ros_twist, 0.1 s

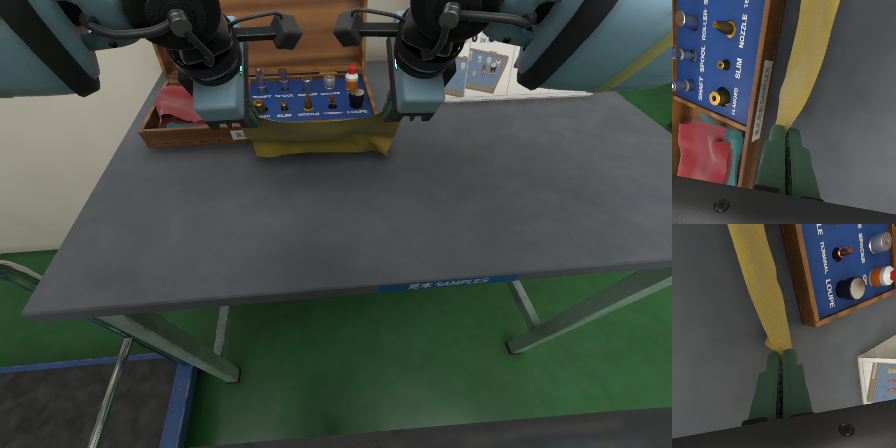R 623 -117 110, 49 5 -87, 87 0 49, 2. L 624 98 108, 48 -5 -88, -88 1 -48, 2. Base. Head -4 53. Camera 231 -5 352, 60 -4 -80, -7 -100 0

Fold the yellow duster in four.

right_twist: {linear: {x: -0.054, y: 0.001, z: -0.037}, angular: {x: 0.00, y: 0.00, z: 0.00}}
right_gripper: {position: 0.000}
left_twist: {linear: {x: -0.066, y: 0.002, z: -0.036}, angular: {x: -0.01, y: -0.13, z: 0.00}}
left_gripper: {position: 0.000}
cmd_vel: {linear: {x: 0.000, y: 0.000}, angular: {z: 0.00}}
head: {pan: 0.00, tilt: 0.00}
